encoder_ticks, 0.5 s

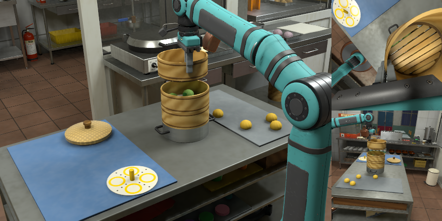R joints 5 -4 82 1 103 108, 585 -44 294, 0 1 -100, 92 -39 0, 4. Base. Camera -434 774 736, 75 -52 -42, -59 -81 -4
2105,1997,2979,2054,3214,3276,4,0,0,2048

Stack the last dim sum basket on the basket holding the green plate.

2113,1993,2985,2050,3212,3279,0,0,0,2048
